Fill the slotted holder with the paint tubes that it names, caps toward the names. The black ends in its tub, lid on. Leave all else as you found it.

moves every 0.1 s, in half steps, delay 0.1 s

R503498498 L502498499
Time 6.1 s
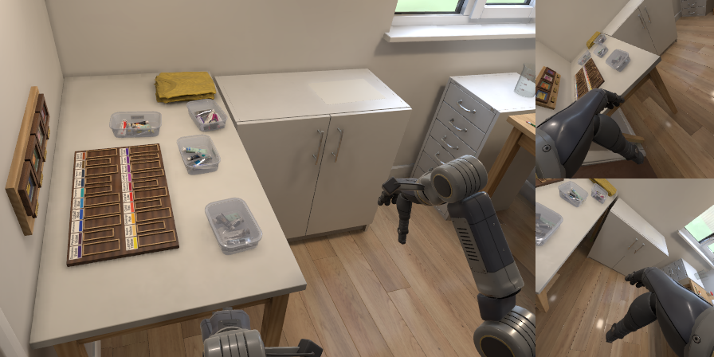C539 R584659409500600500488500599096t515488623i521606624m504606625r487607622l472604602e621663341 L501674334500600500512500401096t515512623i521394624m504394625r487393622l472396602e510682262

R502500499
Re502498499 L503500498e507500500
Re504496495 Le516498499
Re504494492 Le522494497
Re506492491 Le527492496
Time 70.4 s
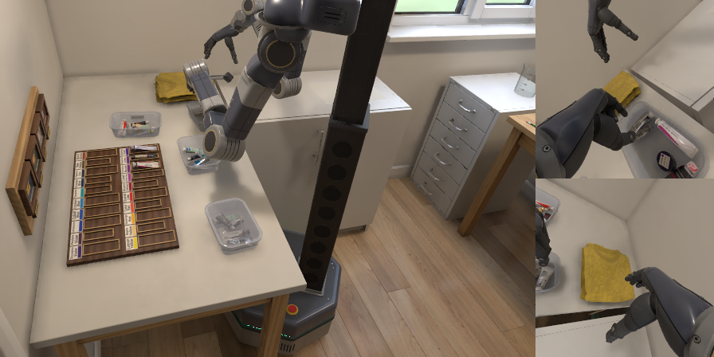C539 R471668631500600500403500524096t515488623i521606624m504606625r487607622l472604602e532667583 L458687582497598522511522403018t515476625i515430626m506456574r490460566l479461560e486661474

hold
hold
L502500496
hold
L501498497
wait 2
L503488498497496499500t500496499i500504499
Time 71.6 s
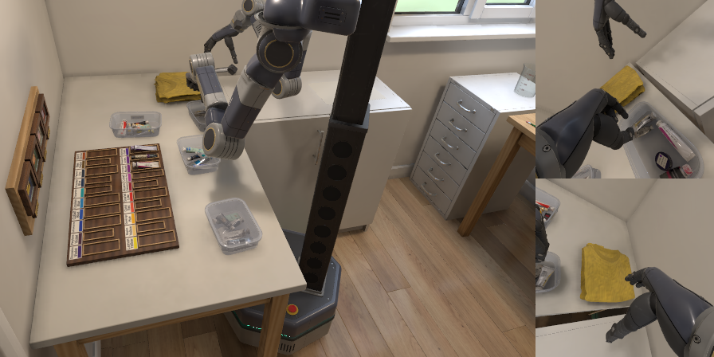C539 R471668631500600500403500524096t515488623i521606624m504606625r487607622l472604602e532667583 L459684581496599513527514405010t515471623i516435624m506457573r490460565l479461559e485661476

L509496499474434486500l501500497e469482555
L507498496474432484500t501495499m500500497r500500497e467476561
L506500494478432481500t500504501i500497501m500500504r500500503l500500503e475476563
L507510496481436479500t499506502i499494502m500500502r500500502l500500503e485480556
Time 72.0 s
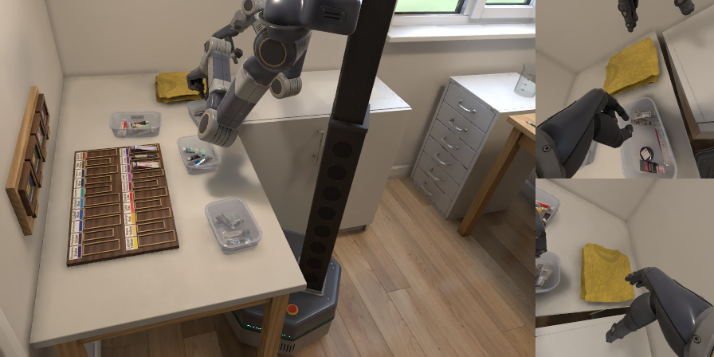C539 R471668631500600500403500524096t515488623i521606624m504606625r487607622l472604602e532667583 L461684579508599493574489433002t516465622i516441624m506457571r490460563l479461557e480657491

L507516496485444481500m500500502r500500502l500500502e493484546
L506516494491462487500t500503501m500500502r500500501l500500501
L504514495497480492500m500500502
hold
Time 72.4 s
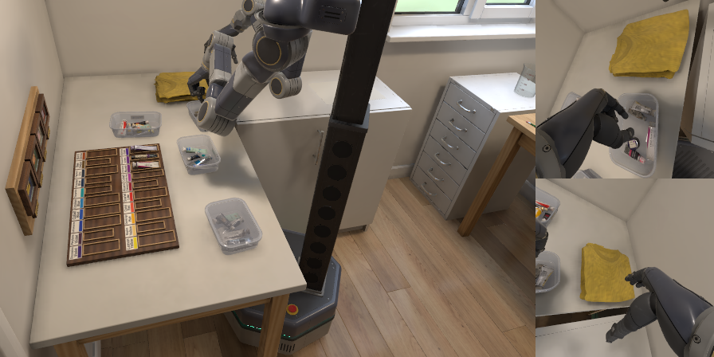C539 R471668631500600500403500524096t515488623i521606624m504606625r487607622l472604602e532667583 L462687579521597490588477459010t515471624i515435626m506457574r490460565l479461560e479655497

L501502497499500498500
hold
L502500499500500500500
hold
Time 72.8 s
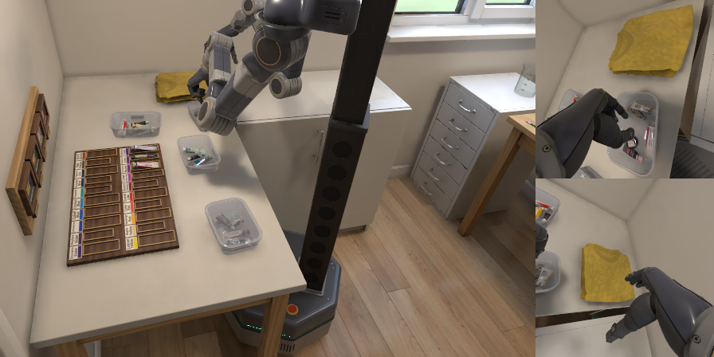C539 R471668631500600500403500524096t515488623i521606624m504606625r487607622l472604602e532667583 L462688579522597490588476460010t515471624i515435626m506457574r490460566l479461560e479655498

hold
L501498497
hold
L502498499
L504502509
L507510522
L510522525
